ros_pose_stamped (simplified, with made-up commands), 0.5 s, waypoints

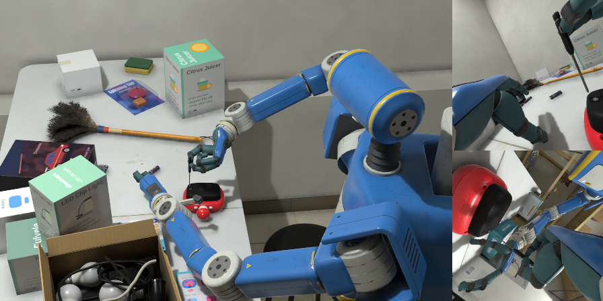R 530 -304 149, 90 41 -16, -42 91 -2, 0, tips 18 36 107, 19 54 108, 6 45 63. L 634 -290 50, 21 -62 -76, -65 49 -58, 85, tips 15 3 124, 21 -97 125, 4 -97 125. Base. Camera 262 1216 1363, 8 -79 -60, -99 -11 0
right_pose: {position: {x: 0.5296, y: -0.3039, z: 0.1490}, orientation: {x: -0.169, y: 0.743, z: 0.129, w: 0.635}}
right_gripper: {position: 0.0000}
right_thumb: {thumb_x: 0.0182, thumb_y: 0.0361, thumb_z: 0.1070}
right_index: {index_x: 0.0189, index_y: 0.0537, index_z: 0.1080}
right_middle: {middle_x: 0.0064, middle_y: 0.0452, middle_z: 0.0631}
left_pose: {position: {x: 0.6344, y: -0.2899, z: 0.0504}, orientation: {x: 0.369, y: -0.862, z: 0.348, w: 0.027}}
left_gripper: {position: 0.0847}
left_thumb: {thumb_x: 0.0152, thumb_y: 0.0031, thumb_z: 0.1243}
left_index: {index_x: 0.0211, index_y: -0.0965, index_z: 0.1254}
left_middle: {middle_x: 0.0042, middle_y: -0.0968, middle_z: 0.1252}
base: {forward: 0.0000, left: 0.0000, turn_left: 0.000}

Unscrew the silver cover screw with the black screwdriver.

right_pose: {position: {x: 0.5276, y: -0.3071, z: 0.1464}, orientation: {x: 0.092, y: 0.758, z: -0.098, w: 0.638}}
right_gripper: {position: 0.0002}
right_thumb: {thumb_x: 0.0180, thumb_y: 0.0391, thumb_z: 0.1058}
right_index: {index_x: 0.0198, index_y: 0.0497, index_z: 0.1049}
right_middle: {middle_x: 0.0064, middle_y: 0.0442, middle_z: 0.0651}
left_pose: {position: {x: 0.6348, y: -0.2893, z: 0.0503}, orientation: {x: 0.371, y: -0.860, z: 0.348, w: 0.031}}
left_gripper: {position: 0.0848}
left_thumb: {thumb_x: 0.0153, thumb_y: 0.0029, thumb_z: 0.1239}
left_index: {index_x: 0.0211, index_y: -0.0967, index_z: 0.1253}
left_middle: {middle_x: 0.0042, middle_y: -0.0970, middle_z: 0.1252}
base: {forward: -0.0001, left: 0.0000, turn_left: 0.000}
